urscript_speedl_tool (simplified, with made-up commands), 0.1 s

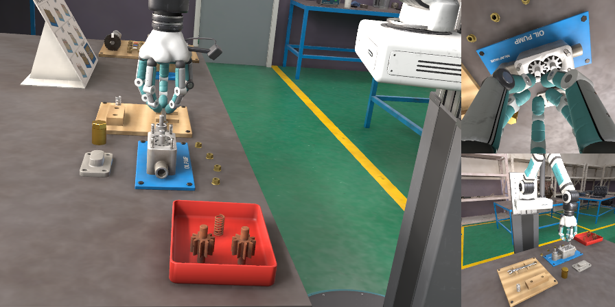R -110 304 1072, 0 100 0, -90 0 -44, 22, tips 0 -19 147, 18 -6 147, 11 15 146, -11 16 146, -18 -6 147. Camera 441, 3 35 94, 100 -9 0

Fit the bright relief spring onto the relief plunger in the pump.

speedl(in_tool([-0.156, -0.003, 0.007, 0.00, 0.00, 0.00]), a=5)
rq_move(217)
set_thumb([0.000, -0.011, 0.000])
set_index([0.012, 0.000, 0.000])
set_middle([0.009, 0.017, -0.002])
set_ring([-0.011, 0.011, 0.000])
set_little([-0.013, 0.000, 0.001])
